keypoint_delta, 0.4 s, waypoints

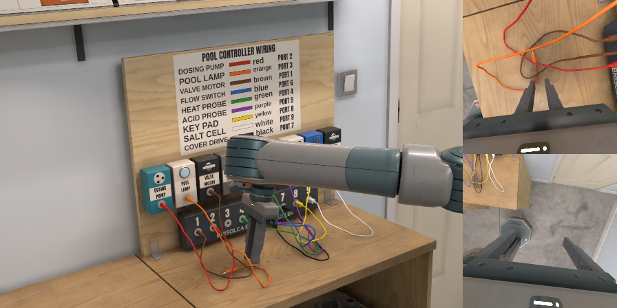R 765 223 1730, 0 100 0, 85 0 53, 128. L 17 756 1528, -19 98 -10, -45 0 89, 26. Base. Camera 783, -2 29 96, 100 5 0

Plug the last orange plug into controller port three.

R500500500500500500500500500 L452520473448480474448480474
